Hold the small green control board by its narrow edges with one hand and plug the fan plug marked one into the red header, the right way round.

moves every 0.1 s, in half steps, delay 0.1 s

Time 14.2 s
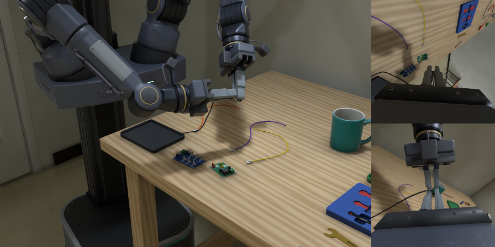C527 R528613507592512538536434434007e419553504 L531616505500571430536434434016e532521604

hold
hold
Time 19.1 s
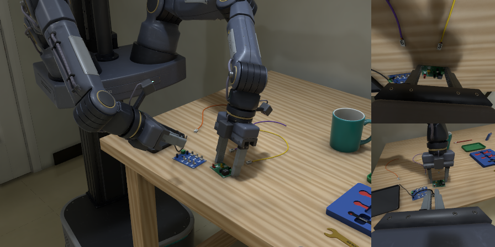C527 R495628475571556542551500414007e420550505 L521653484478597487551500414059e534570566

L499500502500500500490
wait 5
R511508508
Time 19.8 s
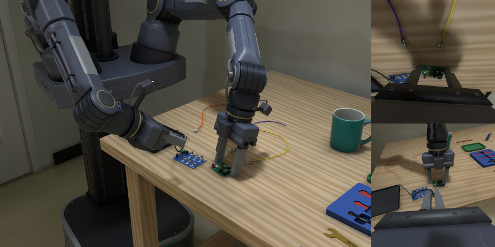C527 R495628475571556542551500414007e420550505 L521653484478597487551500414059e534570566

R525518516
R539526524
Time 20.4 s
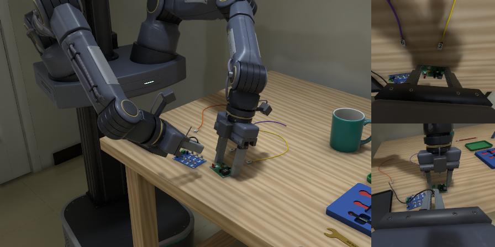C527 R507638482571556543552500414007e428556506 L521653484478597487551500414059e534570566

R536536525e532532504
R528526519e528524506
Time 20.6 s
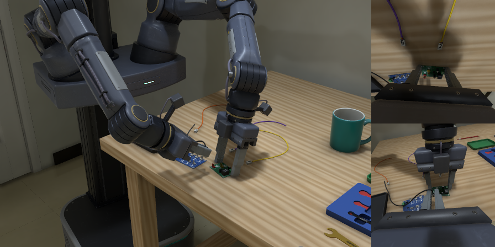C527 R512642484571556543552500414007e431559506 L521653484478597487551500414059e534570566

R519518514
R508510509
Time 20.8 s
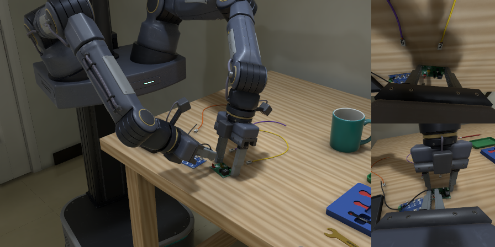C527 R514644486571556543551500414007e433560506 L521653484478597487551500414059e534570566

hold
hold
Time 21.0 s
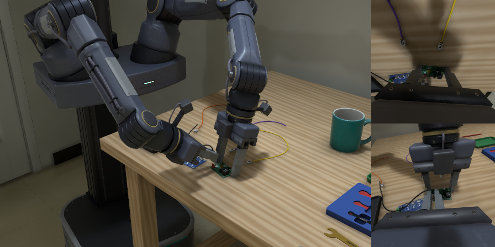C527 R514645486571556542551500414007e433561506 L521653484478597487551500414059e534570566

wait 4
R502498501
R502500501
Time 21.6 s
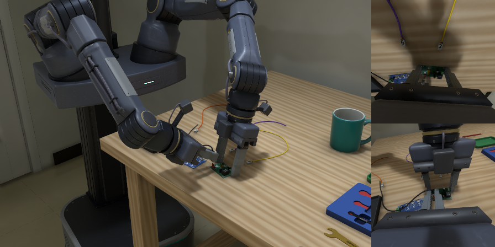C527 R514645486571556542551500414007e433561506 L521653484478597487551500414059e534570566

R502502501
R502504501
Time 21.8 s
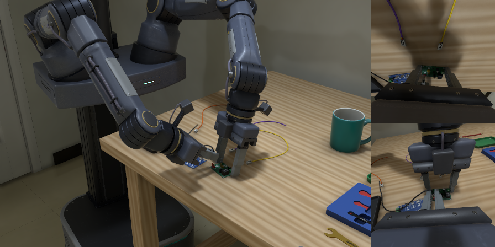C527 R515645486571556542551500414007e434561506 L521653484478597487551500414059e534570566

R500504503
R499504502
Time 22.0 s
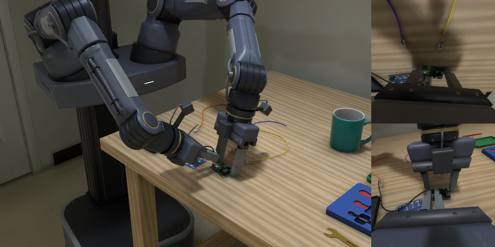C527 R515646486571556543551500414007e434562506 L521653484478597487551500414059e534570566

R499504502
hold
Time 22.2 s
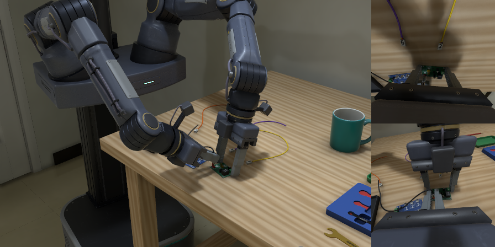C527 R515646486571556543551500414007e434562506 L521653484478597487551500414059e534570566

R497502500500500500500
R497504500
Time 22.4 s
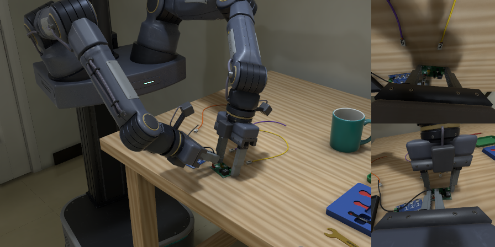C527 R515647486571556543551500414007e434563506 L521653484478597487551500414059e534570566

hold
R497504500
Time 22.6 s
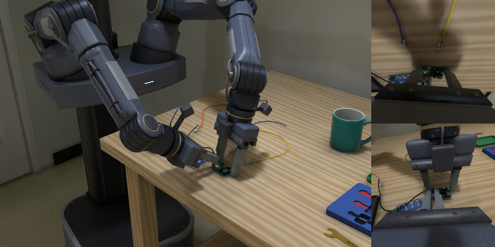C527 R515647486571555543552500414007e434563506 L521653484478597487551500414059e533570566

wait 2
R497504500
R497506500
R497508500
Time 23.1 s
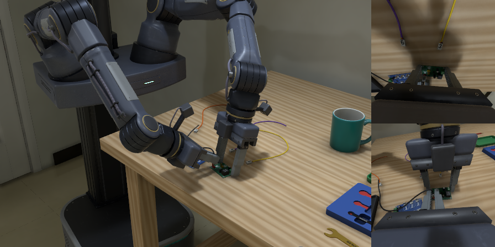C527 R515647486571555543552500414007e434563506 L521653484478597487551500414059e533570566

R497510500
R497512500
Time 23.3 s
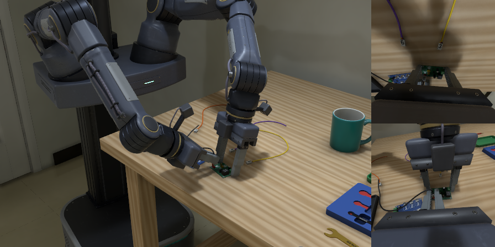C527 R515647486572555543552500414007e434564506 L521653484478597487551500414059e533570566

hold
R496512499
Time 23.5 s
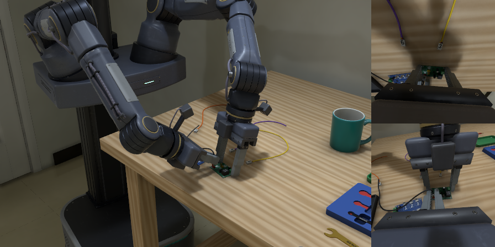C527 R515648486572555543552500414007e434564506 L521653484478597487551500414059e533570566

R496514499
hold
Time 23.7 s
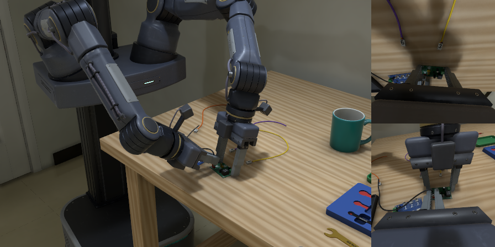C527 R515648486572555543552500414007e434565506 L521653484478597487551500414059e533570566

hold
R497502500
R499500502
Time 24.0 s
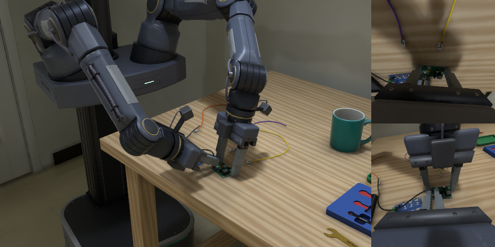C527 R515648486572555543552500414007e434565506 L521653484478597487551500414059e533570566

R499498502
R499496502
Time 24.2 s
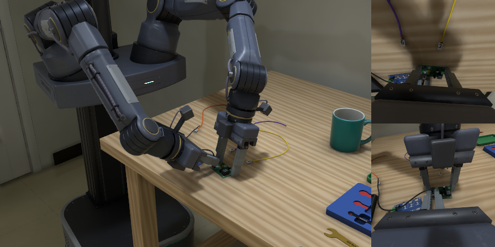C527 R515648486571555543551500414007e434564506 L521653484478597487551500414059e534570566

hold
hold
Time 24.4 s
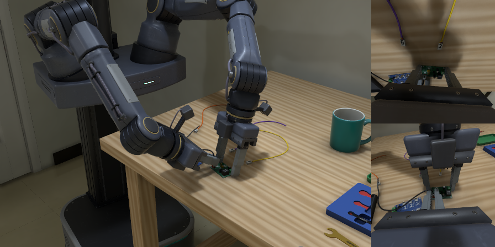C527 R515648486571556543551500414007e434564506 L521653484478597487551500414059e534570566

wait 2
R499494502
hold
